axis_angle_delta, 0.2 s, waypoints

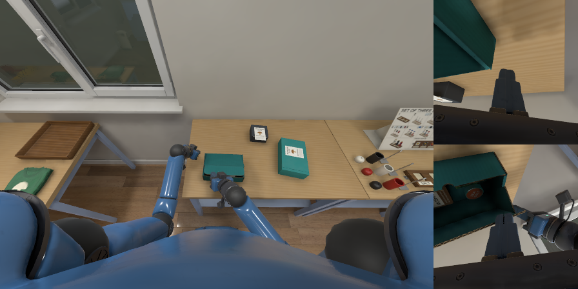R 395 18 194, 65 40 -65, -26 92 31, 0. L 582 121 113, 49 -31 -82, 56 83 2, 0. Base. Head 0 55. Camera 102 1 889, 57 0 -82, 0 -100 0

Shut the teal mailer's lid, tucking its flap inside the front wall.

right position: 0.1 0.0 -0.1; rotation: 0.58 0.74 0.35 0.1; gripper: 0.5
left position: 3.8 -3.9 0.1; rotation: 0.33 0.74 -0.59 13.6
base: 0.0 0.0 0.0
